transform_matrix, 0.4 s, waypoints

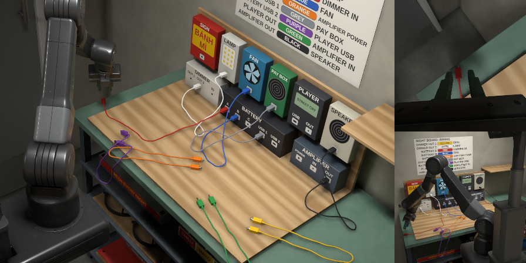R 502 429 76, 20 35 -91, 86 -50 0, 28. Base. Camera -456 -1138 1357, 53 58 -63, 77 -63 7
matrix: 0.461 0.863 0.205 0.502 0.790 -0.504 0.349 0.429 0.405 0.001 -0.914 0.076; gripper: 0.028
base: 0.000 0.000 0.000

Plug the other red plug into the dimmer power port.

matrix: 0.438 0.877 0.197 0.496 0.802 -0.480 0.356 0.437 0.407 0.002 -0.913 0.017
